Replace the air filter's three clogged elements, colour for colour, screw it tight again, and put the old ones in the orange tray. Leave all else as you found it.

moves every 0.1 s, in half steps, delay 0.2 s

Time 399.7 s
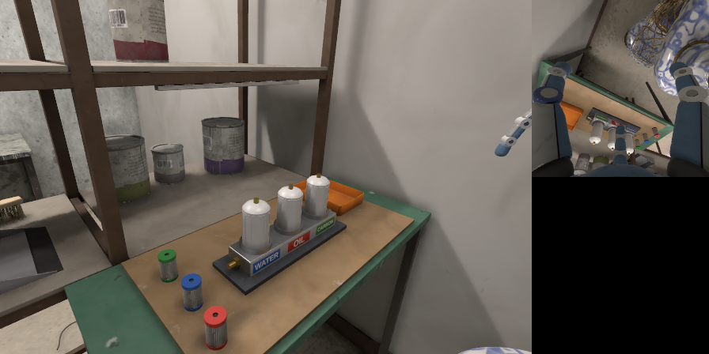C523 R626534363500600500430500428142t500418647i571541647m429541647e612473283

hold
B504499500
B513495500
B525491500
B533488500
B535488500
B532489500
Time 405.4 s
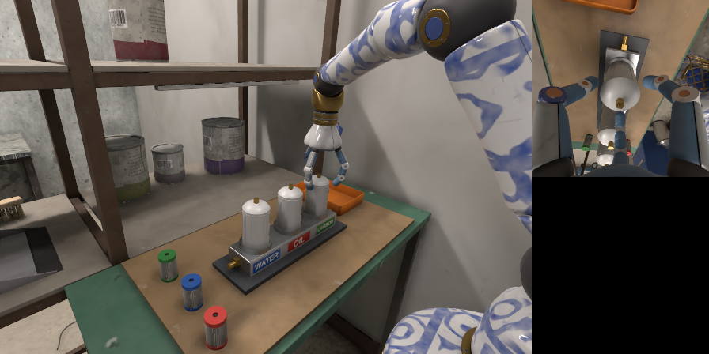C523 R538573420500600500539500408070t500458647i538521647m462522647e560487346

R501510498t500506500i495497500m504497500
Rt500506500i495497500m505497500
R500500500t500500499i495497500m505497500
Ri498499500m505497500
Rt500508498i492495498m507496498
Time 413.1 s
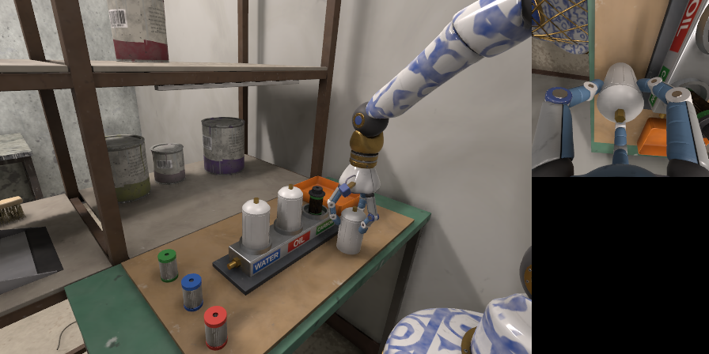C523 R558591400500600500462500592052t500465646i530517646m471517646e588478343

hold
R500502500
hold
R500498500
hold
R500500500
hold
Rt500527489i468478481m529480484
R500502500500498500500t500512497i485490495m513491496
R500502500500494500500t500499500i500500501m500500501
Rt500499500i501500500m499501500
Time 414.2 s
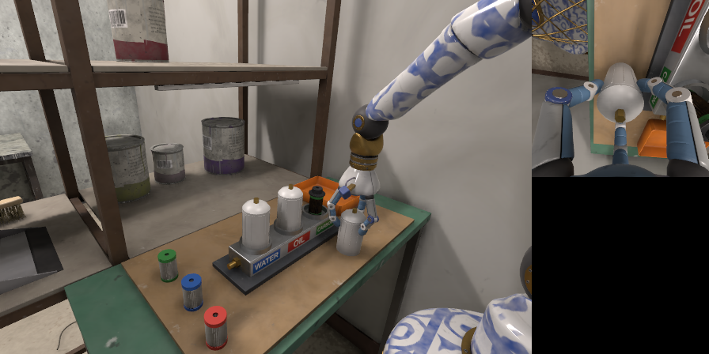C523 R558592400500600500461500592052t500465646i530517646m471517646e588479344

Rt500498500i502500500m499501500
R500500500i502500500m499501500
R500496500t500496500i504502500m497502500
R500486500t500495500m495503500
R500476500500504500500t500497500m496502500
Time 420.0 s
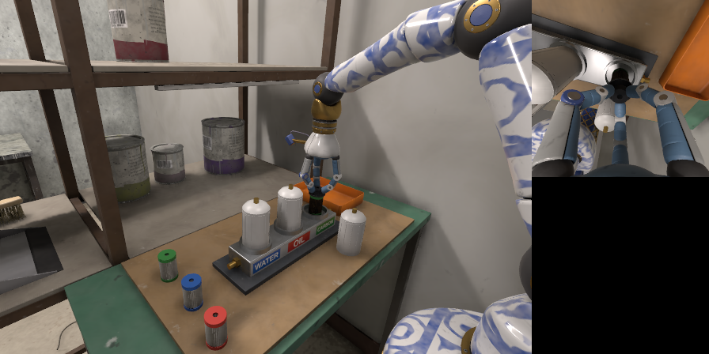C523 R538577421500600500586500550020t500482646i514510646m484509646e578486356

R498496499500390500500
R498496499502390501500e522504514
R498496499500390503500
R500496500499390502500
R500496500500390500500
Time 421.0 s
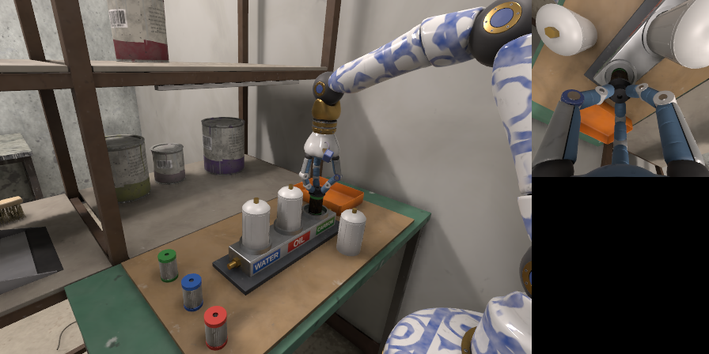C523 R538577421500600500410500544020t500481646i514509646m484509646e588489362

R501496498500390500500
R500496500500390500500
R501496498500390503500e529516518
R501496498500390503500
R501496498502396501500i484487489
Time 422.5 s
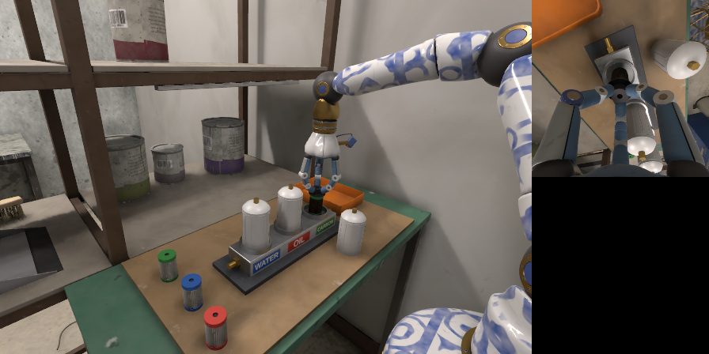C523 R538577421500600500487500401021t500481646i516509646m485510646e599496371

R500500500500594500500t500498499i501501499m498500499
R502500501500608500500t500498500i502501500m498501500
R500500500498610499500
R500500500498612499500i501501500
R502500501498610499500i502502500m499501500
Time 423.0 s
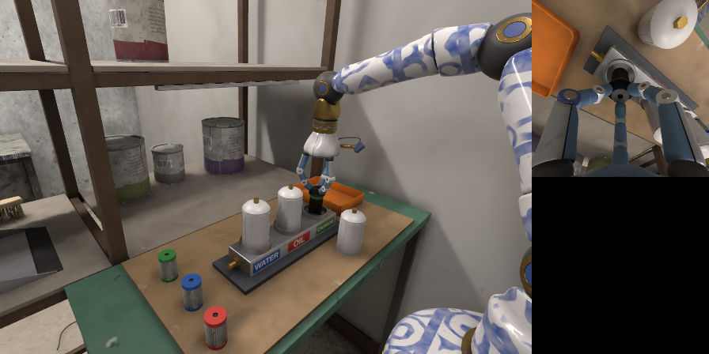C523 R538577421500600500430500429027t500478646i518510646m482511646e596493368

R500500500500610500500m498501500e482490487
R499498502500612500500t500499500
R500500500498610499500
R500500500498608499500i501500500
R500500500500612500500m499500500
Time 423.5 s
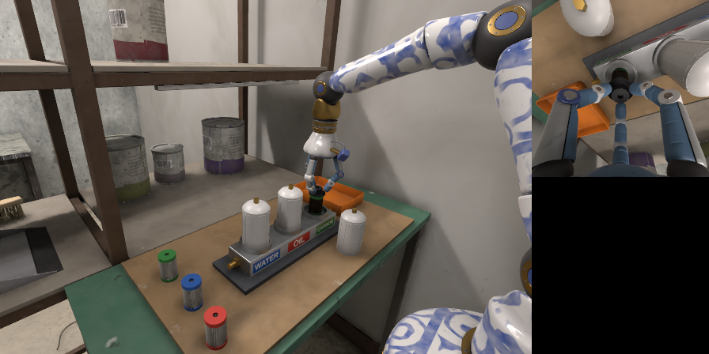C523 R538577421500600500403500525031t500477646i520512646m480512646e590490363

R500498500500612500500
R500498500500610500500
R500500500498608499500e486496492
R500500500498610499500
R500500500500610500500
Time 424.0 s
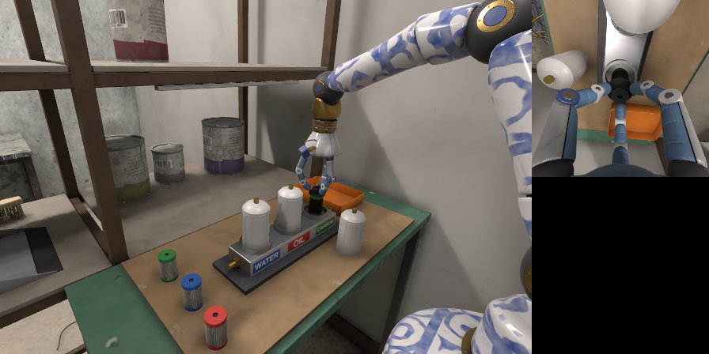C523 R538577421500600500472500596033t500476646i521512646m479512646e584487359

R500498500501610498500
R502498501501610498500
R500500500500610500500
R501500498500610500500e489498492
R501500498500610500500
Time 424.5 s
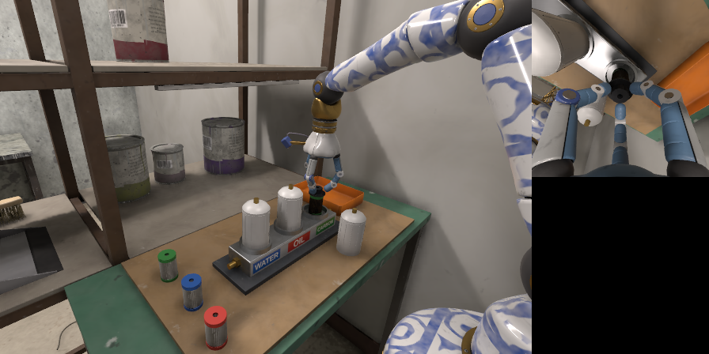C523 R538577421500600500568500573033t500476646i521512646m479512646e579486357

R500500500500608500500
R498500499498604499500
R500500500498594499500
R500500500500556500500
R500498500
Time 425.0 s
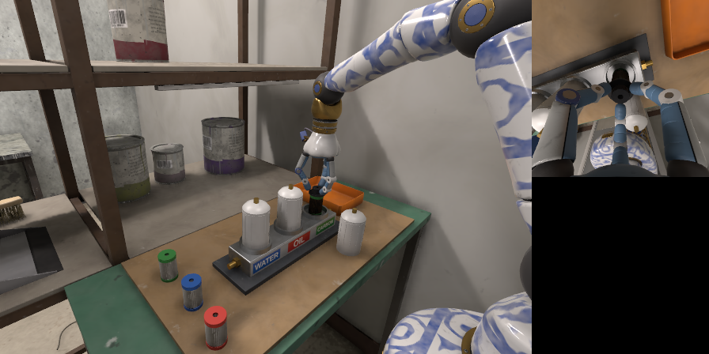C523 R538577421500600500598500481033t500476646i521512646m479512646e575486354

hold
R500500500500500500500
hold
Rt500502500i498499500m501499500
R500500500500506500500t500504500i496498500m503498500
R500500500500512500500
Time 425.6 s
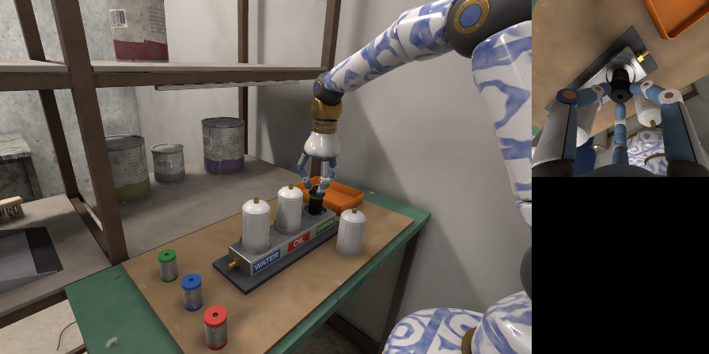C523 R538577421500600500590500457033t500476646i521512646m479512646e573486353

R500500500500510500500t500504500i496498500m503498500
R500500500500498500500t500504500i496498500m503498500
R500500500500468500500t500504500i496498500m503498500
R500498500500434500500t500499500i500501500m504498500
R501500498500410500500t500505498i494495497m507497497
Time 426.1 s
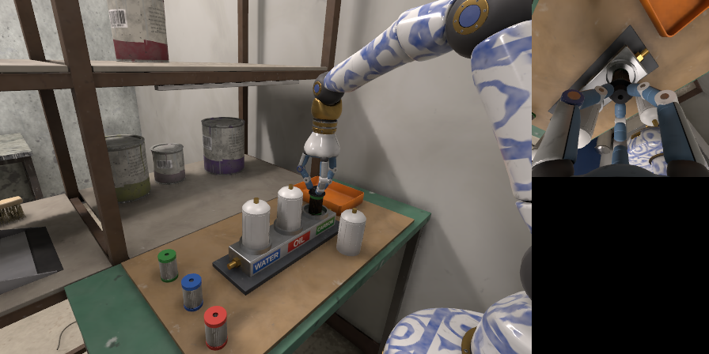C523 R538577421500600500589500455024t500481647i517510647m482510646e573486353

R501500498500398500500t500511494i486490491m514493492e522500511
R502498501502392501500t500517492i480487487m520491488
R500498503502388501500
R500498500502390501500t500515493i481488489m519493490
R502498501500390500500
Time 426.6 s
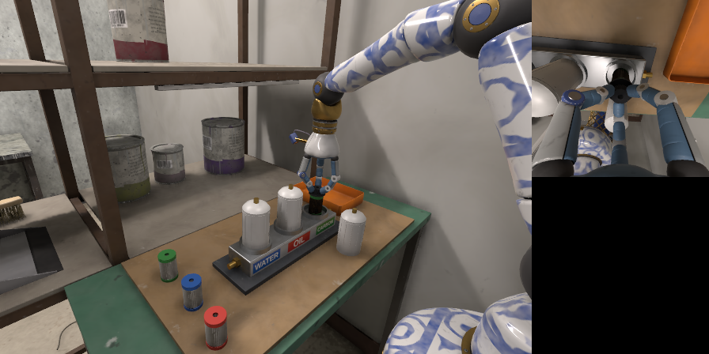C523 R538577421500600500595500532020t500482646i515510646m483507645e577486356

R500498503500390500500t500514493
R500498503500390500500
R500498500502390501500e523506512
R499498502502390501500
R499496502500390500500
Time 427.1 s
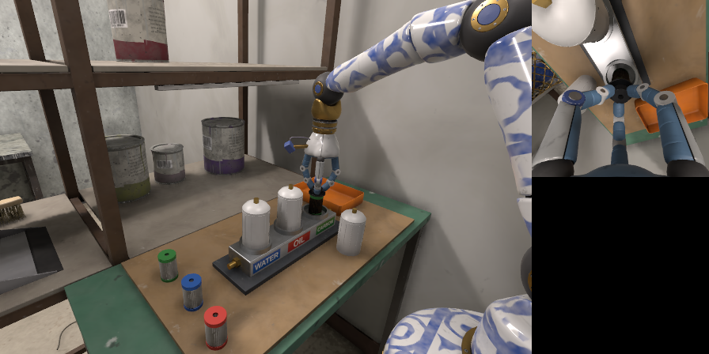C523 R538577421500600500512500599020t500483646i515510646m483506645e581487358

R499498502500390500500
R500498500499390502500i482487488m520494490
R500496500499390502500
R499498502502390501500e524508518
R500498500502390501500
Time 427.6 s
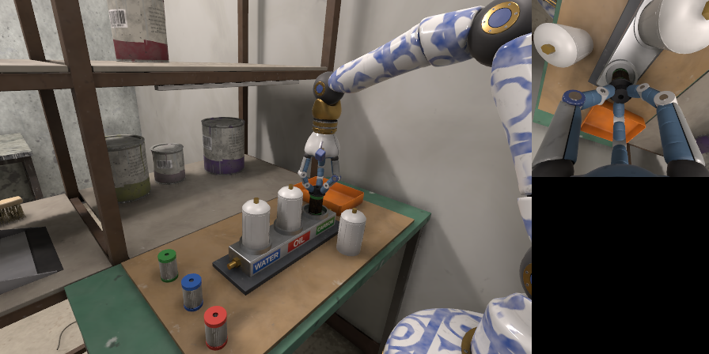C523 R538577421500600500428500569020t500483646i515510646m483507645e587489361

R500498500500390500500
R498498499500390500500
R498498499502390501500
R498498499502390501500e527516517
R501498498500390500500i481487488m519495490
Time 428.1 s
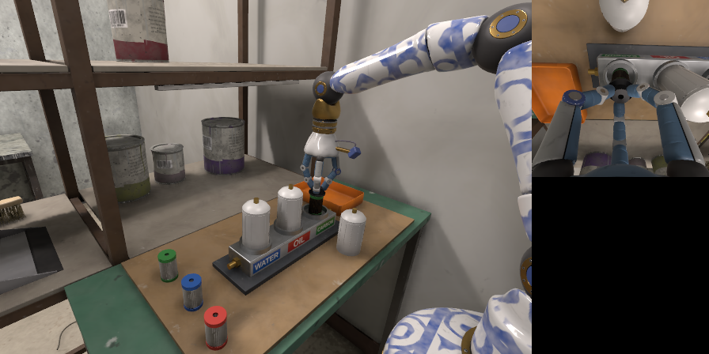C523 R538577421500600500407500464020t500483646i515510646m484507646e592491366

R501498498500392500500
R501498498500402500500
R501498498500420500500
R501498498500454500500
R501498498500484500500
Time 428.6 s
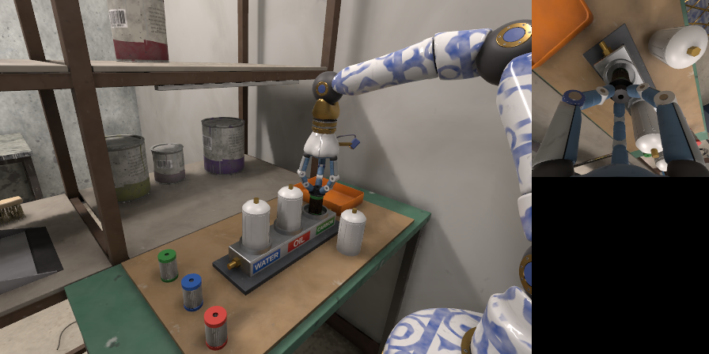C523 R538577421501600500476500403020t500483646i515510646m484507646e598496370

hold
hold
R501498498499504502500t500507497i490493495m510497496
R501498498500508500500t500500501i499500500m501500500
R501498498500518500500t500499500i501501500m499500500
R501498498500532500500t500499500i501501500m499501500
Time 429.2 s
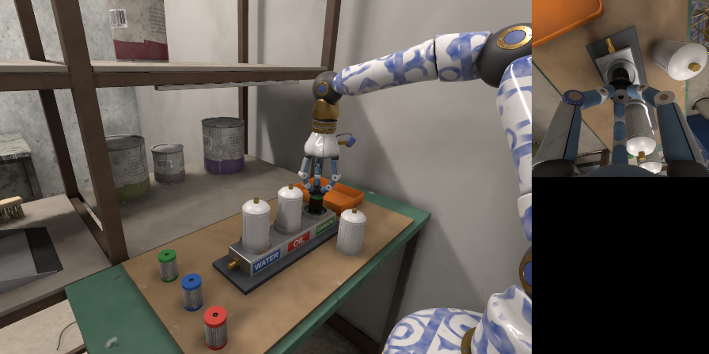C523 R538577421500600500489500401020t500483646i515510646m484507646e600497371

R500500500500564500500t500498499i501501499m498501499
R500500500500594500500t500498499i502501499m498501499e482486487
R500498500498608499500t500497499i503502500m497501500
R500498500498610499500t500498500m498501500
R500500500500610500500
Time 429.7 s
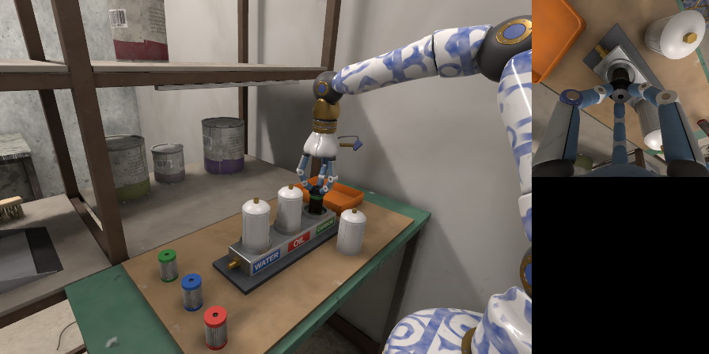C523 R538577421500600500445500416026t500479646i518511646m481509646e597494369

R500500500500610500500t500499500m500502500
R500500500498612499500t500499500i501500500e481490486
R500498500498610499500m499502501
R500500500500610500500t500499501
R500498500500610500500m499501501
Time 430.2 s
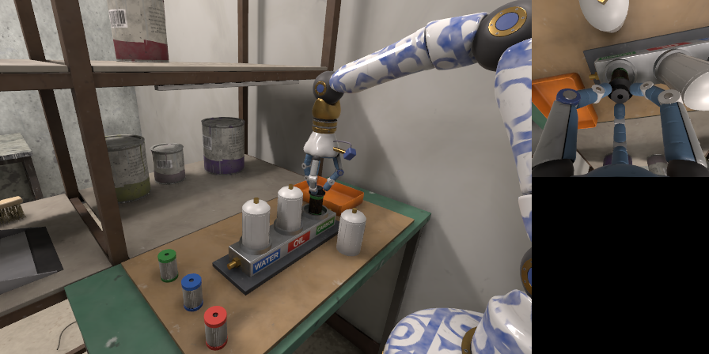C523 R538577421500600500400500504031t500477646i520513646m480511646e591490364

R500500500500610500500
R502500501500610500500
R500500500498610499500e486496492
R500500500498612499500
R500500500500612500500
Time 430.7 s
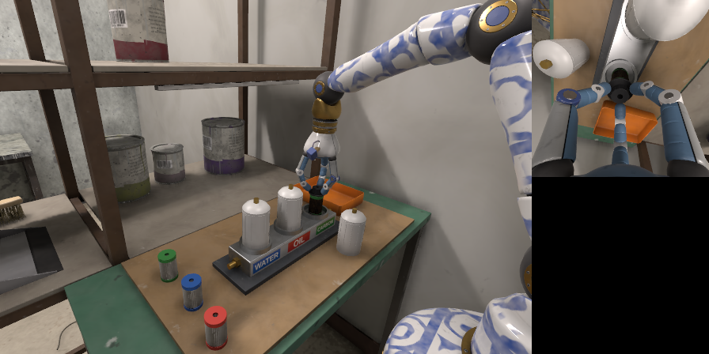C523 R538577421500600500452500588033t500476647i521513646m479512647e585488360

R500498500500610500500
R500498500500610500500
R500500500500610500500
R500500500500610500500
R500500500498612499500e488500493
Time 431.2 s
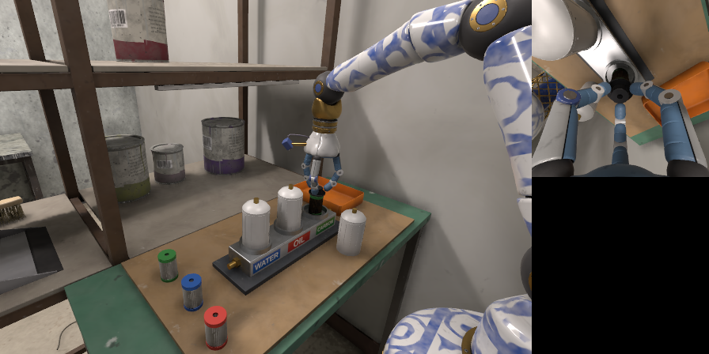C523 R538577421500600500551500586033t500476647i521513646m479512647e580487357

R500500500498610499500
R502500501500608500500
R500498500501604498500
R500498500500592497500
R498500499500556500500
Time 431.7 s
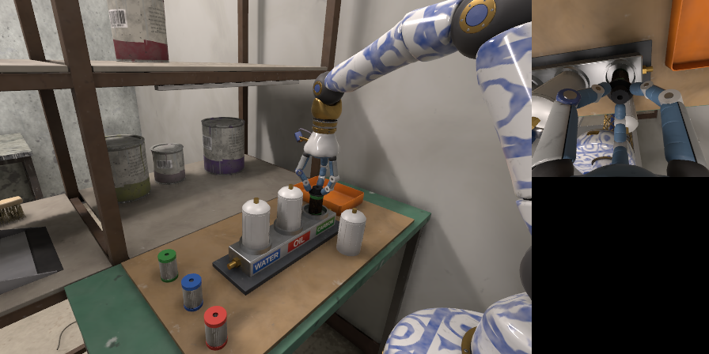C523 R538577421499600500600501500033t500476647i521513646m479512647e576486355

hold
R501500498500502500500
R500500500
R500500500500500500500t500503500i498498500m503499500
R500498500500506500500t500506500i496497500m505498500
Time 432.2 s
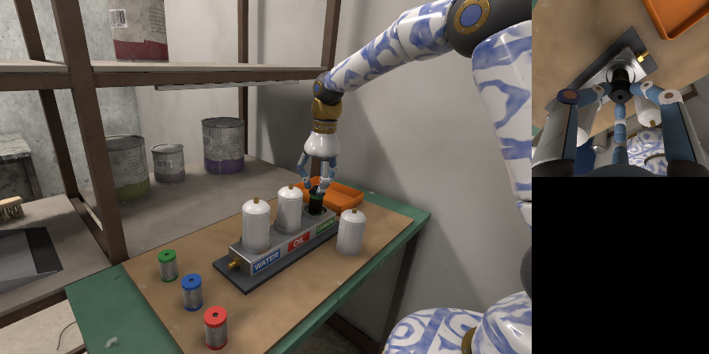C523 R538577421500600500590500457033t500476647i521513646m479512647e573486353

R500498500500512500500m505497500
R500500500500510500500t500506500i496498500m505497500
R500500500500498500500i496498500m504497500
R500500500500468500500t500504498i496498498m505497497
R500500500500436500500t500509495i489493494m512493493
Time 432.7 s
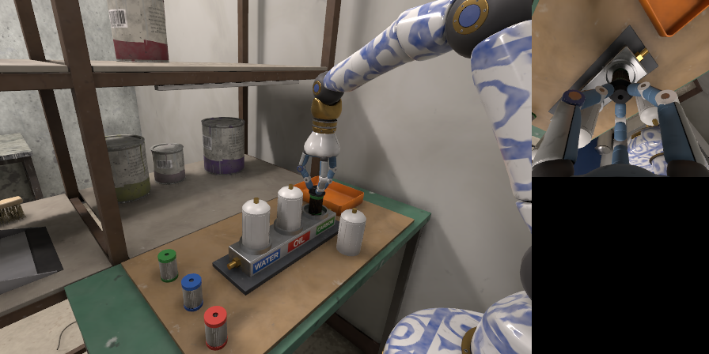C523 R538577421500600500587500452024t500481647i518510647m483510647e573486353

R500500500500410500500t500515492i483489489m519489488
R502500501500396500500t500516492i482489489m520489488e522502511
R502498501500392500500m520489488
R502498501502390501500
R500498500502388501500
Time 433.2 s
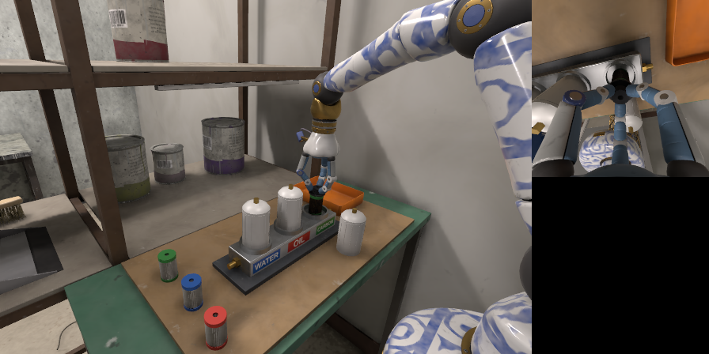C523 R538577421500600500599500512020t500483646i515509645m484509646e576486355

R502498501500388500500m521489488
R502498501500390500500
R502498501500390500500e523502512
R502498501500390500500
R502498501499390502500
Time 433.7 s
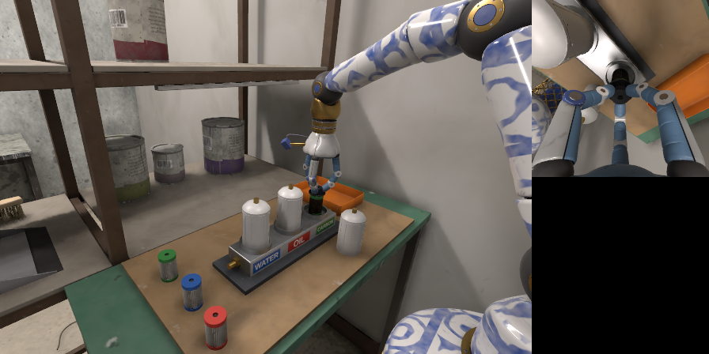C523 R538577421500600500541500591020t500482646i515508645m484509646e580487357

R502498501500390503500
R502498501502390501500
R500498503502390501500
R500498503500390500500e524510518
R500498503500390500500
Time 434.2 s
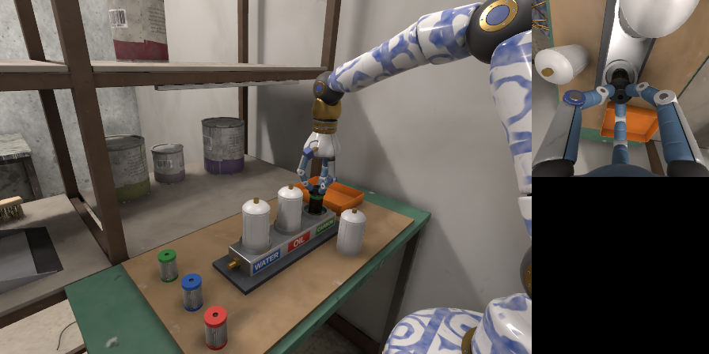C523 R538577421500600500443500582020t500482646i516508646m484509646e585488360

R499498502500390500500
R499498502502390501500
R499498502502390501500
R499498502500390500500t500516492i481492490m519488489e526516519
R499498502500390500500
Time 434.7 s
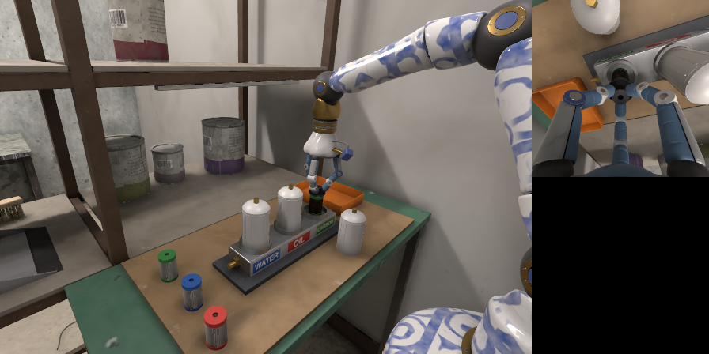C523 R538577421500600500400500494020t500483646i516508646m485509646e591490364

R500498500500390503500
R500498500500392503500
R498498499500402500500
R498498499500420500500
R498498499500452500500
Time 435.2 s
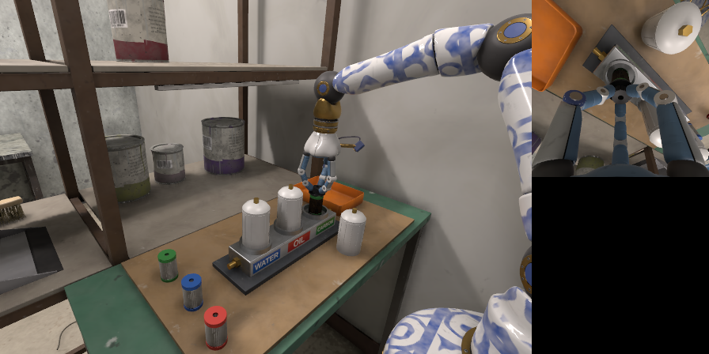C523 R538577421500600500453500412020t500483646i515509646m484509647e598494369

hold
Rt500513494i485492492m518490490
Rt500514493i483491490m520489488
Rt500512494i486492492m516491491
R498498499500504500500t500504499i495498498m506497498
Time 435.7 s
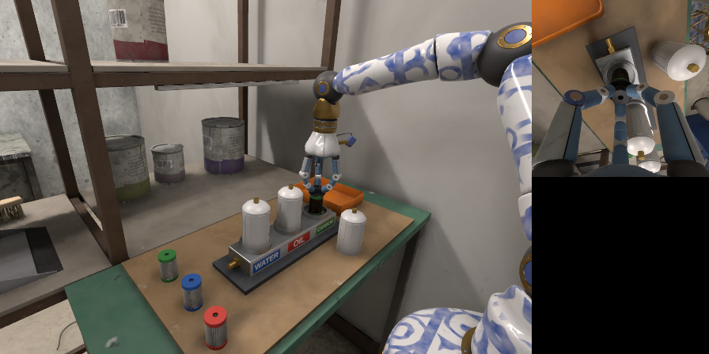C523 R538577421500600500490500400020t500483646i515509646m484509647e599496371

R498498499500508500500t500499500i500501500m499500500
R500498500500516500500t500499500i501501500e503500500
R500500500500532500500t500499500i501501500m498501500
R500500500500568500500t500498499i501502499m498501499
R498500499500600500500t500496500i502503500m496502500
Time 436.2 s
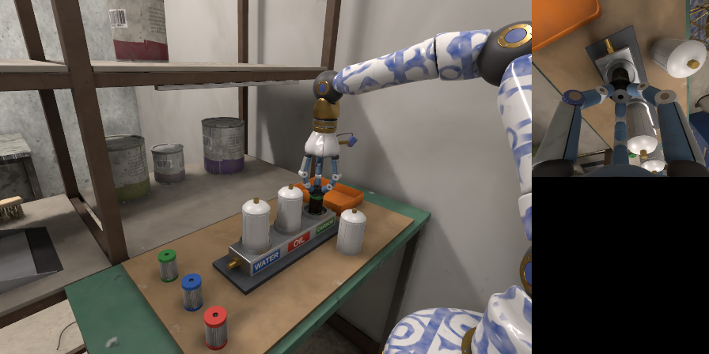C523 R538577421500600500484500401024t500481647i518509646m483510647e599496371

R500498500498616499500
R500500500498620499500
R500500500500620500500t500498500e479486482
R500498500500618500500i501500500
R502498501498620499500
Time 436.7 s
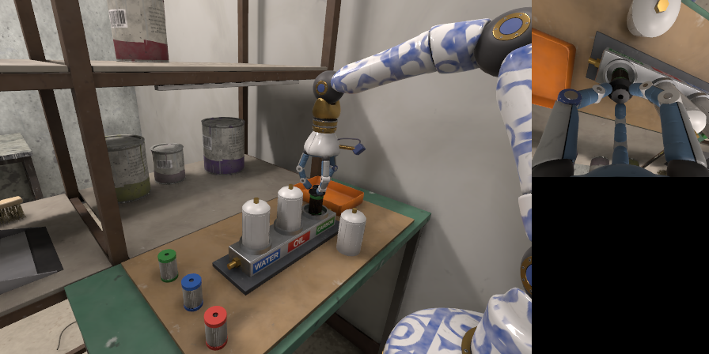C523 R538577421500600500413500450031t500477647i520512646m479512647e593492366

R500500500498620499500i501500500
R500500500500618500500
R500500500500618500500e482492487
R500500500498620499500
R502500501498620499500
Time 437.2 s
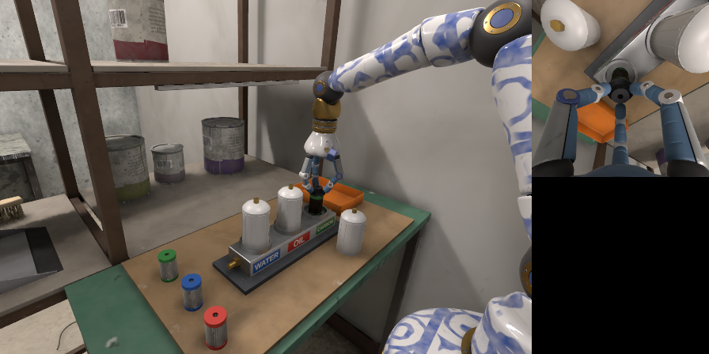C523 R538577421500600500417500556033t500476646i521512646m479512647e587489362

R500498500500620500500
R500498500500620500500
R500500500500618500500
R500500500500618500500e486498492
R500500500498618499500
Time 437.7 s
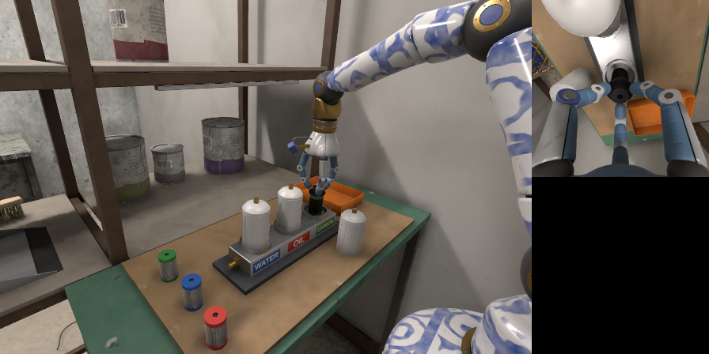C523 R538577421500600500514500599033t500476646i521512646m479512647e582487358

R500500500498620499500
R500500500500620500500
R501498498501618498500
R500498500501620498500
R500500500500618500500
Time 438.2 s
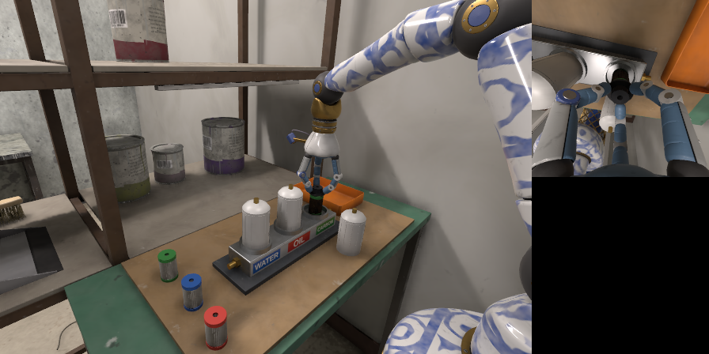C523 R538577421500600500591500542033t500476646i521512646m479512647e577486355

R500500500500610500500e489500495
R500500500498594499500
R500500500498558499500
hold
hold
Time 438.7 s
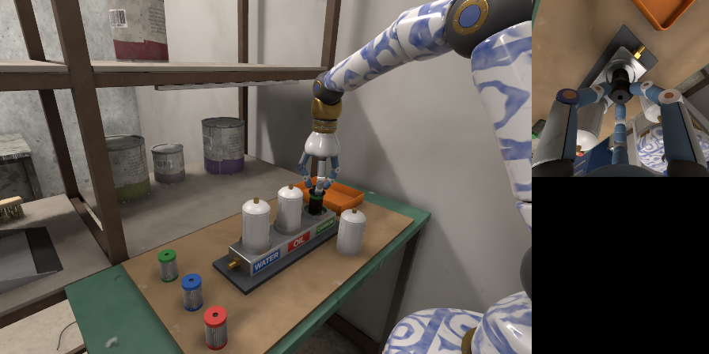C523 R538577421500600500576500435033t500476646i521512646m479512647e573486353

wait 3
R500500500
hold
hold
R500500500500508500500t500505500i496498500m505497500
R500500500500514500500
R500500500502510501500t500505500
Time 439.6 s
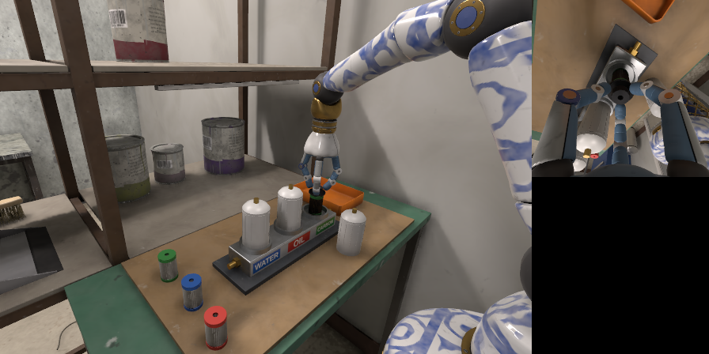C523 R538577421500600500570500429033t500476646i521512646m479512647e572486353

R500500500502498501500t500505500i496498500m505497499
R501500498500468500500i496498500m501499499
R501500498500434500500t500501500i500499500m502499499
R500500500500406500500t500507496i493495496m510495495
R501500498500390500500t500513494i486491492m518491491
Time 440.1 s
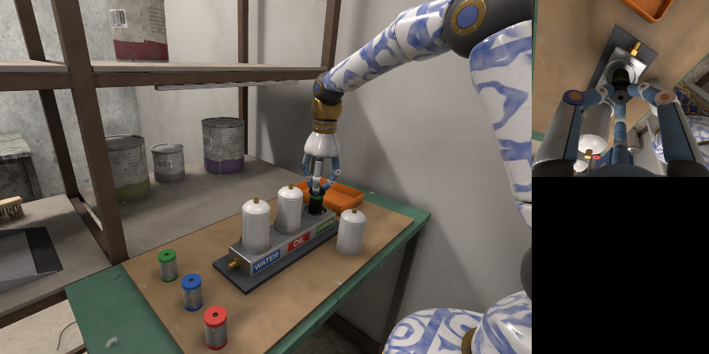C523 R538577421500600500573500431023t500481647i517510647m482510647e572486353

R500500500500382500500t500517491i481488488m523489487
R503498500500382500500i482489489m521489488
R502498501502382501500e523500512
R502498501502382501500
R502498501500382500500
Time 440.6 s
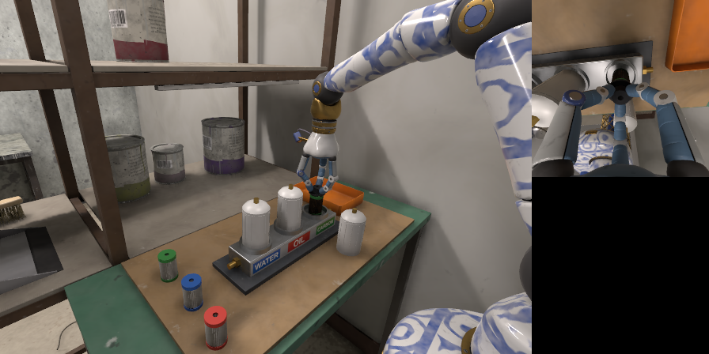C523 R538577421500600500599500513020t500482646i515509646m484509646e576486355

R502498501500382500500
R502498501499382502500
R502498501500382503500
R502498501502382501500e527506515
R502498501502380501500
